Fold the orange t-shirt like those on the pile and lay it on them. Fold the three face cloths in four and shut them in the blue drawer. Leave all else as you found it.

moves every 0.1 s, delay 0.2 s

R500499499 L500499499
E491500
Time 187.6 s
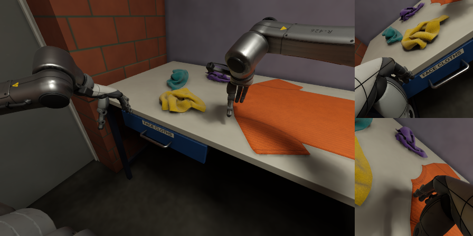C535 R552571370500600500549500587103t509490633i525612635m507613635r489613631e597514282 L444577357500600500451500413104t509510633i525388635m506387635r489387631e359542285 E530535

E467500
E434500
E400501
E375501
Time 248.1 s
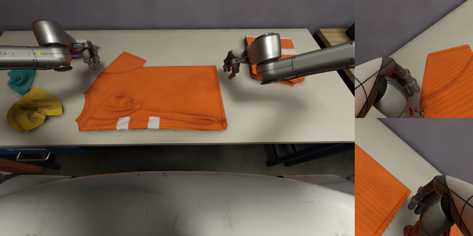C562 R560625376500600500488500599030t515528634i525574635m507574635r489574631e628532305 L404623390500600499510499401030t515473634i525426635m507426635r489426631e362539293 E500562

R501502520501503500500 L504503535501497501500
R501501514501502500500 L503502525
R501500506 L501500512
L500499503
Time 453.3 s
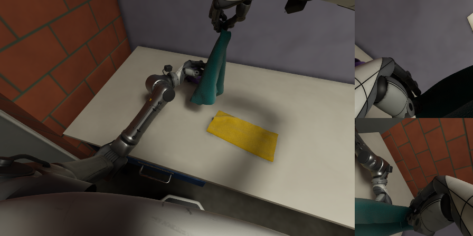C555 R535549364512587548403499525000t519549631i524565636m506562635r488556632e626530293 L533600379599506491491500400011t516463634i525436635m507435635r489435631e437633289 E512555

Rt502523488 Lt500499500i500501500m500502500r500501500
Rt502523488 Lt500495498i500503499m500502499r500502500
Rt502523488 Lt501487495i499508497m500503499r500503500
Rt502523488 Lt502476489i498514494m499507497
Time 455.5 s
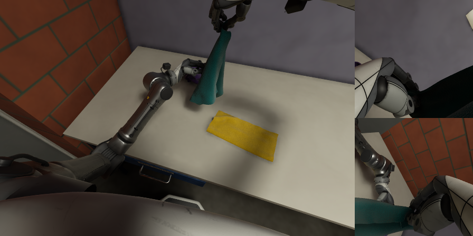C555 R535549364512587548403499525000t519549631i524565636m506562635r488556632e625530293 L530599380598514489489501401000t518453632i524441635m507441634r489445631e431630294 E512555

R497498499t502523488 L478490502504503513500t503473486
R497499499t502523488 L477490502504502513500t503473486
R496500499t502523488 L476490501504502512500t503473486
R495501499499500500500t502523488 L475491501504502511500t503473486
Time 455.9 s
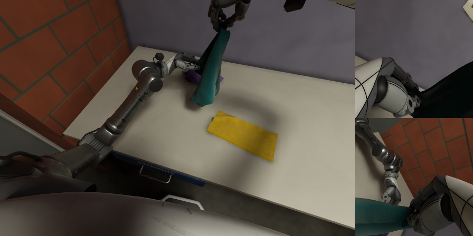C555 R534549364512587548403500525000t519549631i524565636m506562635r488556632e625530293 L519596381593534488485505401000t518452632i524441635m507441634r489445631e419623301 E512555

R493502499498501501500t502523488 L474492501505501511500t503473486
R491503499t502523488 L473492501505501511500t503473486
R490505498499501501500t502523488 L473492500505501511500t503473486
R489506498t502523488 L473492500505501512500t503473486
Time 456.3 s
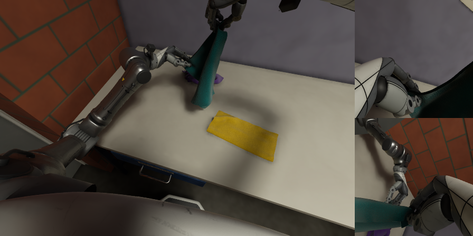C555 R531550364512588547403499526000t519549631i524565636m506562635r488556632e623530295 L507593382586550489482509402000t518452632i524441635m507441634r489445631e408616305 E512555

R489506498499501501500t502523488 L473492500505501512500t503473486
R489506498498501501500t502523488 L473492499504501511500t503473486
R489507497t502523488 L474491498505501511500t503474486m499509496
R489507498499500500500t502523488 L475491498506501512500t503474486
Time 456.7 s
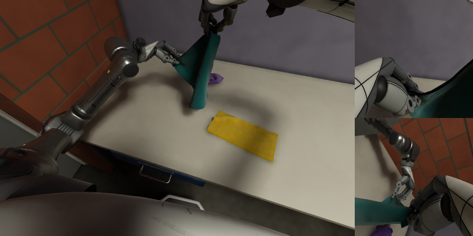C555 R527553364511589545404499527000t519549631i524565636m506562635r488556632e620532298 L497591383577563492480513403000t518452632i524441635m507441634r489445631e397607306 E512555

R489507498499501500500t502523488 L476490498506500512500t503474486
R489508497498501501500t502523488 L476490498506499511500t503474486
R489509497t502523488 L476490497507500511500t503474487
R489509497498500500500t502523488e490501507 L476490497507500511500t503474487
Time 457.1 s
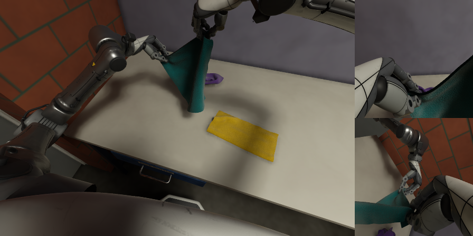C555 R521557363511590542404499528000t519549631i524565636m506562635r488556632e617534301 L484588382564577499477518404000t518452632i524441635m506441634r489445631e388599307 E512555

R489509497t502523488 L477489497507500511500t503474487
R489509497499501500500t502523488 L479488496507499512500t503473486r500501500
R489509497499501500500t502523488 L481488495507499512500t503473486
R490508497498501500500t502523488 L483488495507499511500t503474486
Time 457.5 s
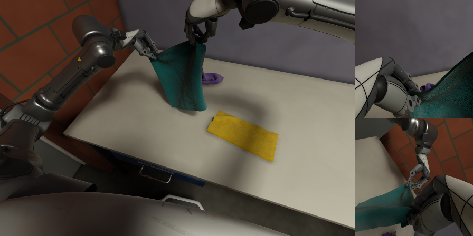C555 R516561363512591540404500529000t519549631i524565636m506562635r488556632e614535304 L473584382550586508474524406000t518452632i524441635m506441635r489445631e381591305 E512555

R490507497t502523488 L484488495507499511500t503474486
R489507497499500501500t502523488 L485487495507498511500t503474487
R490508497t502523488 L486486495507498510500t503474487
R491508497499501500500t502523488 L487486495507498510500t503474487
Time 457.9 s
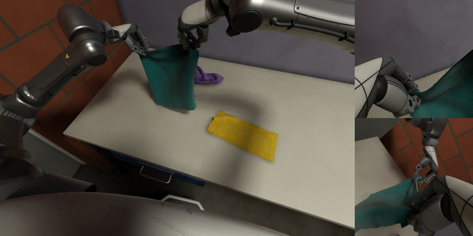C555 R511565362512592538405500530000t518549631i524565636m506562635r488556632e610537306 L465579381536592519472530409000t518452632i524441635m506441635r489446631e376584304 E512555

R491507497t502523488 L488486494507498511500t503474486
R490507497499501500500t502523488 L488485494508498511500t503474486
R491506497t502523488 L491486495507498510500t503474487
R494504497499500500500t502523488 L494489496505499508500t503474487
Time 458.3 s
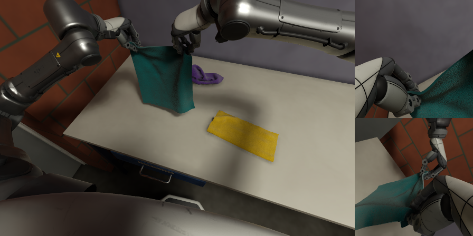C555 R508568361512592537405501531000t518549631i524565636m506562635r488556632e606539309 L459574380522593528470534411000t518452632i524440635m506441635r489446631e372578304 E512555

R498503498t502523488 L497493496503499505500t503474487
R500501498t502523488 L499496497t503474486i498519492
Rt502523488 Lt503474486
Rt502523488 Lt503474486
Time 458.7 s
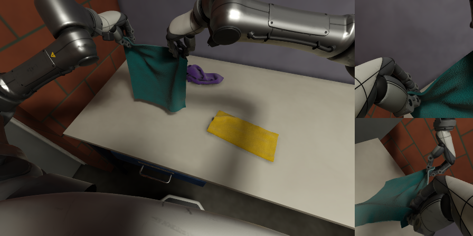C555 R505570361513593535405501531000t518549631i523565636m506562635r488556632e605539309 L456571379513593535469538413000t518452632i525440635m506441635r489446631e371575304 E512555

Rt502523488 Lt503474487
Rt502523488 Lt503474486m500509496
Rt502523488 Lt503474486i492517492
Rt502523488 L502499499t503474486
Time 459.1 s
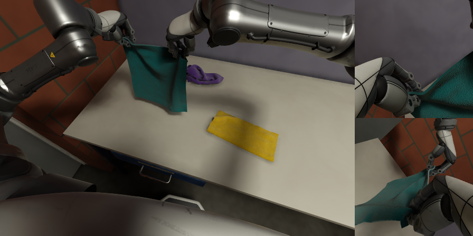C555 R505570361513593535405501531000t518549631i523565636m506562635r488556632e605539309 L456570379513593535469537413000t518451632i529442635m506441635r489446631e371575304 E512555

Rt502523488 Lt503474487i494518492
Rt502523488 L502499498t503474487i497520491
Rt502523488 Lt503474487
Rt502523488 Lt503474486i493518491r500501500
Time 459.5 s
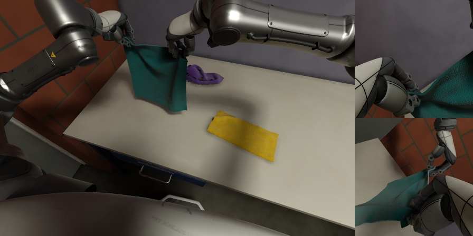C555 R505570361512593535405501531000t518549631i523565636m506562635r488556632e605539309 L456571379513593535469537413000t518451632i527440636m506442635r489446631e371575304 E512555

Rt502523488 Lt503474486i491517492m500510495
Rt502523488 Lt503474486
Rt502523488 Lt503474487i494519492
Rt502523488 Lt503474486i496520491
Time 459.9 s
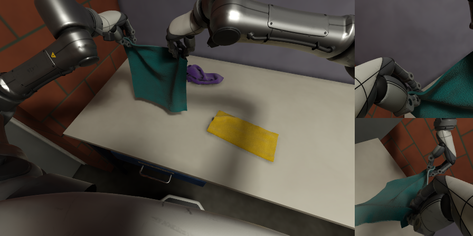C555 R505570361513593535405501531000t518549631i523565636m506562635r488556632e605539309 L457571379513593535469537413000t519450632i526441636m506441635r489447631e371575304 E512555

Rt502523488 Lt503474486
Rt502523488 Lt503474486i490516492
Rt502523488 Lt503474486
Rt502523488 Lt503474486
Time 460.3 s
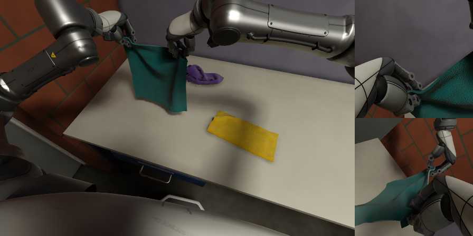C555 R505570361513593535405501531000t518549631i523565636m506562635r488556632e605539309 L457571379513593535469537413000t519450632i532443635m506442635r489447631e371575304 E512555

Rt502523488 Lt503474486i491517492
Rt502523488 Lt503474486
Rt502523488 Lt503475487i492518492
Rt502523488 Lt503475486
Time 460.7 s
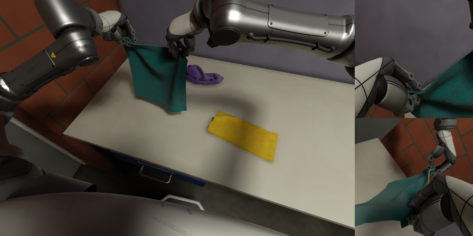C555 R505570361512593535405501531000t518549631i523565636m506562635r488556632e605539309 L457571379513593535469537413000t519450632i528441636m506441635r489447631e371575304 E512555

Rt502523488 Lt503475486
Rt502523488 Lt503474486
Rt502523488 Lt503474486
Rt502523488 Lt503474486
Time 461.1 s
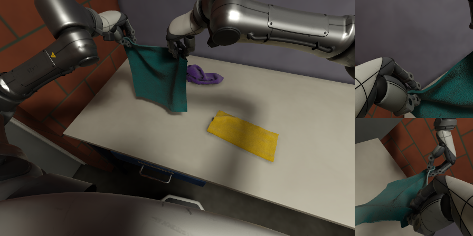C555 R505570361513593535405501531000t518549631i523565636m506562635r488556632e605539309 L457571379513593535469537413000t519450632i529441636m506441635r489447631e371575304 E512555

Rt502523488 Lt503474486
Rt502523488 Lt503474486
Rt502523488 Lt503474486
Rt502523488 Lt503474486
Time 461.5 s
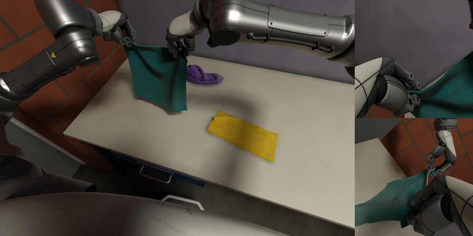C555 R505570361513593535405501531000t518549631i523565636m506562635r488556632e605539309 L457571379513593535469537413000t519450632i529441636m506441635r489447631e371575304 E512555

Rt502523488 Lt503474486
Rt502523488 Lt503474486
Rt502523488 Lt503474486
Rt502523488 Lt503474486
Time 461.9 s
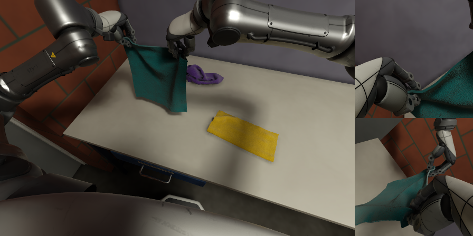C555 R505570361513593535405501531000t518549631i523565636m506562635r488556632e605539309 L457571379513593535469537413000t519450632i529441636m506441635r489447631e371575304 E512555

Rt502523488 Lt503474486
Rt502523488 Lt503474486
Rt502523488 Lt503474486
Rt502523488 Lt503474486
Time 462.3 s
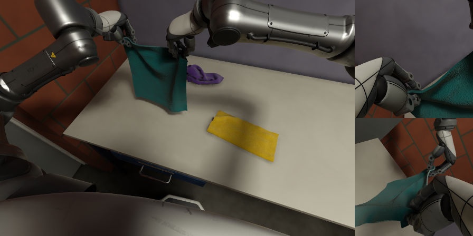C555 R505570361513593535405501531000t518549631i523565636m506562635r488556632e605539309 L457571379513593535469537413000t519450632i529441636m506441635r489447631e371575304 E512555

Rt502523488 Lt503474486
Rt502523488 Lt503474486
Rt502523488 Lt503474486
Rt502523488 Lt503474486
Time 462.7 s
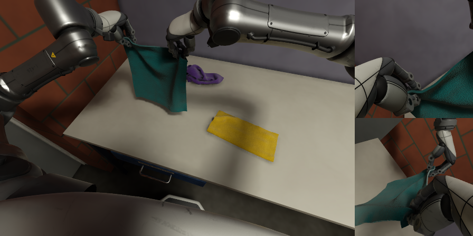C555 R505570361513593535405501531000t518549631i523565636m506562635r488556632e605539309 L457571379513593535469537413000t519450632i529441636m506441635r489447631e371575304 E512555

R501499500t502523488 L501498500t503474486
R504501505500501500500t502523488 L504499506500501500500t503474486
R507504512t502523488 L508500514t503474486
R511508519500501500500t502523488 L511501522501501500500t503474486
